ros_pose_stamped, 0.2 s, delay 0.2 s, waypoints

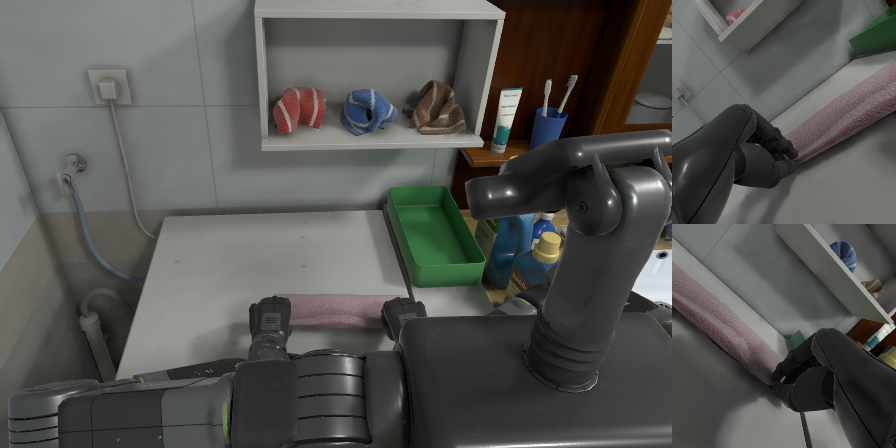R 413 74 29, 61 1 -79, 78 15 60, 0, tips 15 40 125, 22 53 126, 4 52 126, -13 49 122, -28 51 109. L 424 293 29, 61 -1 -80, -80 1 -61, 0, tips 15 -39 125, 23 -51 126, 4 -51 125, -12 -49 122, -28 -51 109. Base. Camera -301 249 786, 81 -7 -58, -6 -100 3
right_pose: {position: {x: 0.4126, y: 0.0736, z: 0.0294}, orientation: {x: 0.618, y: 0.718, z: 0.214, w: 0.240}}
right_gripper: {position: 0.0000}
right_thumb: {thumb_x: 0.0146, thumb_y: 0.0402, thumb_z: 0.1245}
right_index: {index_x: 0.0223, index_y: 0.0533, index_z: 0.1262}
right_middle: {middle_x: 0.0038, middle_y: 0.0519, middle_z: 0.1262}
right_ring: {ring_x: -0.0125, ring_y: 0.0487, ring_z: 0.1217}
right_little: {little_x: -0.0278, little_y: 0.0505, little_z: 0.1093}
left_pose: {position: {x: 0.4241, y: 0.2930, z: 0.0287}, orientation: {x: -0.666, y: 0.674, z: -0.229, w: 0.223}}
left_gripper: {position: 0.0000}
left_thumb: {thumb_x: 0.0146, thumb_y: -0.0392, thumb_z: 0.1248}
left_index: {index_x: 0.0229, index_y: -0.0510, index_z: 0.1258}
left_middle: {middle_x: 0.0037, middle_y: -0.0514, middle_z: 0.1251}
left_ring: {ring_x: -0.0124, ring_y: -0.0489, ring_z: 0.1217}
left_little: {little_x: -0.0276, little_y: -0.0506, little_z: 0.1091}
base: {forward: 0.0000, left: 0.0000, turn_left: 0.000}

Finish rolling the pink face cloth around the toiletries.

right_pose: {position: {x: 0.4139, y: 0.0723, z: 0.0291}, orientation: {x: 0.623, y: 0.723, z: 0.198, w: 0.225}}
right_gripper: {position: 0.0256}
right_thumb: {thumb_x: 0.0152, thumb_y: 0.0262, thumb_z: 0.1238}
right_index: {index_x: 0.0209, index_y: 0.0671, index_z: 0.1249}
right_middle: {middle_x: 0.0038, middle_y: 0.0659, middle_z: 0.1247}
right_ring: {ring_x: -0.0121, ring_y: 0.0662, ring_z: 0.1220}
right_little: {little_x: -0.0278, little_y: 0.0675, little_z: 0.1093}
left_pose: {position: {x: 0.4239, y: 0.2955, z: 0.0295}, orientation: {x: -0.671, y: 0.678, z: -0.212, w: 0.211}}
left_gripper: {position: 0.0259}
left_thumb: {thumb_x: 0.0155, thumb_y: -0.0262, thumb_z: 0.1242}
left_index: {index_x: 0.0208, index_y: -0.0672, index_z: 0.1248}
left_middle: {middle_x: 0.0039, middle_y: -0.0659, middle_z: 0.1251}
left_ring: {ring_x: -0.0125, ring_y: -0.0649, ring_z: 0.1217}
left_little: {little_x: -0.0278, little_y: -0.0659, little_z: 0.1090}
base: {forward: -0.0003, left: 0.0001, turn_left: 0.000}
